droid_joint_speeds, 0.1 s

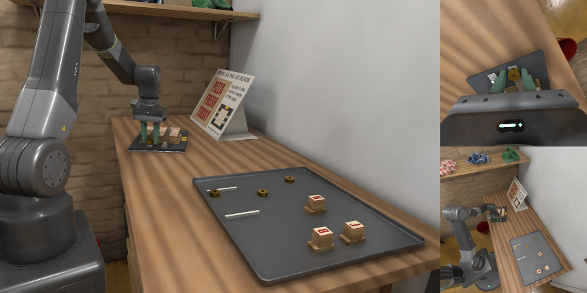R joints -50 37 85 0 58 5, 430 339 41, 0 0 -100, -70 71 0, 33. Torso joints 444. Base. Camera 78 -677 365, 51 80 -31, 85 -52 5

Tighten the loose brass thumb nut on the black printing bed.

[0.00, 0.01, -0.01, 0.01, 0.01, -2.25, 0.70, 0.000, 0.000, 0.000, 0.00]
